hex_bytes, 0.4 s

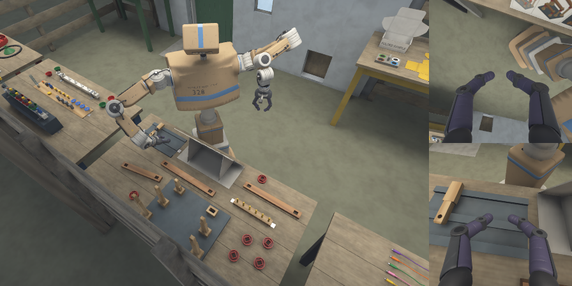R -380 1261 1031, 36 66 66, 88 -1 -47, 27, tips 0 -22 146, 0 21 146. L 236 996 1018, 5 100 -1, -96 5 28, 20, tips 0 19 146, 0 -18 147. Base. Camera 2200, -3 79 61, 100 4 0

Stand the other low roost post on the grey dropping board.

8537308B28059107E1C9D8008008008008008008018047FF800800800D57800800800800800800800800800
